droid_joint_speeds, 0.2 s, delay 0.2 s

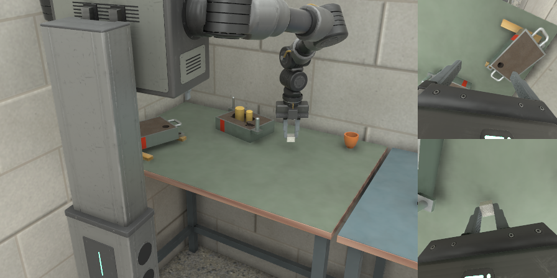R joints 79 25 -120 74 -54 -2 -61, 560 -268 59, 2 -1 -100, 39 -92 2, 27. L joints 97 12 -114 127 -68 -8 -158, 373 105 217, 0 0 -100, 0 100 0, 110. Torso joints 916. Base. Camera -840 -713 732, 79 44 -43, 48 -88 -2

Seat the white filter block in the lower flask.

[0.35, -0.18, 0.07, 0.37, -0.13, 0.01, -0.36, 0.78, 0.00, -0.01, 0.00, 0.00, 0.00, 0.00, 0.01, 0.00, 0.000, 0.000, 0.000, 0.00]
